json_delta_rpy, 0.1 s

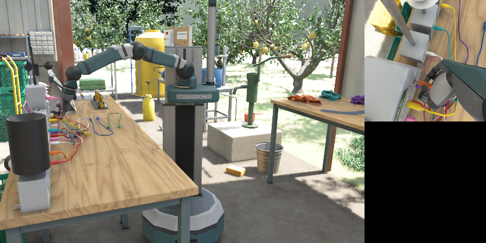R 477 -652 97, 73 -29 -62, -67 -10 -74, 0, tips 17 36 107, 18 57 108, 7 45 62. Base. Camera 2001 -165 482, -96 8 -25, 8 100 1

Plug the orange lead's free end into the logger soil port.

{"arm": {"position": {"x": 0.3, "y": -1.7, "z": 0.2}}}
